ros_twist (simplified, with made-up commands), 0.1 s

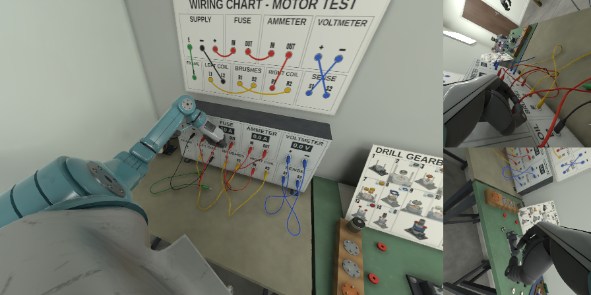R 375 -371 163, 30 -26 -92, 66 75 0, 11, tips 18 28 106, 17 66 108, 6 43 74. L 469 464 179, 35 12 -93, -34 94 0, 0, tips 20 -38 104, 19 -52 107, 6 -45 63. Base. Head 46 40. Camera 96 61 633, 53 55 -64, 72 -70 0

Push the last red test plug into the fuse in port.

right_twist: {linear: {x: 0.000, y: 0.000, z: 0.000}, angular: {x: 0.00, y: 0.00, z: 0.00}}
right_gripper: {position: 0.011}
right_thumb: {thumb_x: 0.000, thumb_y: 0.000, thumb_z: 0.000}
right_index: {index_x: 0.000, index_y: 0.000, index_z: 0.000}
right_middle: {middle_x: 0.000, middle_y: 0.000, middle_z: 0.000}
left_twist: {linear: {x: 0.000, y: 0.000, z: 0.000}, angular: {x: 0.00, y: 0.00, z: 0.00}}
left_gripper: {position: 0.000}
left_thumb: {thumb_x: 0.000, thumb_y: 0.000, thumb_z: 0.000}
left_index: {index_x: 0.000, index_y: 0.000, index_z: 0.000}
left_middle: {middle_x: 0.000, middle_y: 0.000, middle_z: 0.000}
cmd_vel: {linear: {x: 0.000, y: 0.000}, angular: {z: 0.00}}
head: {pan: 0.00, tilt: 0.00}
